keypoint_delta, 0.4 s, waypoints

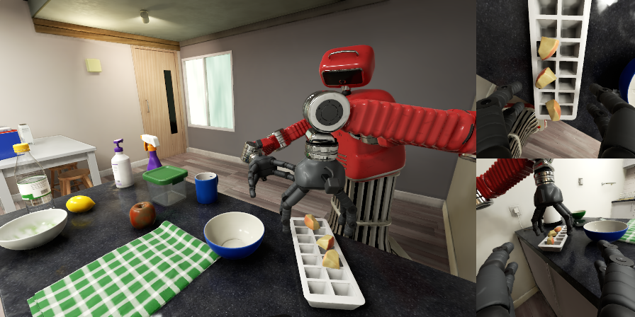R 102 260 591, 25 11 -96, -96 13 -23, 126, tips 18 -74 147, 18 74 147, -18 74 147, -18 -74 147. L 155 278 409, 0 100 0, -99 0 11, 106, tips 18 61 146, 18 -61 146, -18 -61 146, -18 61 146. Camera 335, -1 30 95, 100 3 0

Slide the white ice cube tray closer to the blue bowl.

R500500500i500500500m500500500r500500500 L498527500522499499479499503t500489500i500510500m500510500r500490500
